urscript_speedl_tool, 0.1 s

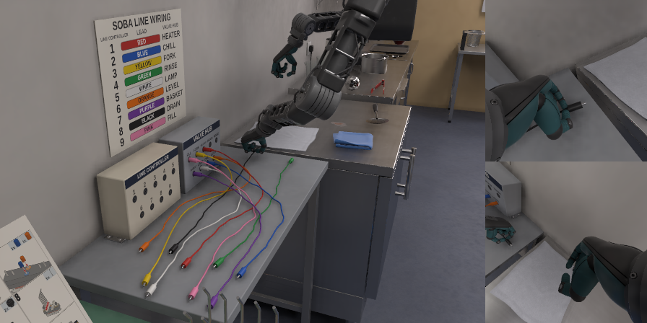R 177 407 1867, 20 98 -5, -95 21 22, 4, tips 17 33 106, 18 61 108, 6 43 74, -10 40 66. L 48 655 1650, 13 96 27, 90 0 -44, 0, tips 17 -37 106, 19 -54 108, 6 -43 65, -10 -41 58. Base. Camera 672, 0 39 92, 100 0 0

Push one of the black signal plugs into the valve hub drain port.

speedl(in_tool([0.000, 0.000, 0.000, 0.00, 0.00, 0.00]), a=5) # right
rq_move(243) # right
set_thumb([0.000, 0.000, 0.000]) # right
set_index([0.000, 0.000, 0.000]) # right
set_middle([0.000, 0.000, 0.000]) # right
set_ring([0.000, 0.000, 0.000]) # right
speedl(in_tool([0.001, 0.001, -0.009, 0.00, 0.00, 0.00]), a=5) # left
rq_move(255) # left
set_thumb([0.000, 0.000, 0.000]) # left
set_index([0.000, 0.000, 0.000]) # left
set_middle([0.000, 0.000, 0.000]) # left
set_ring([0.000, 0.000, 0.000]) # left
set_base([0.000, 0.000, 0.00])
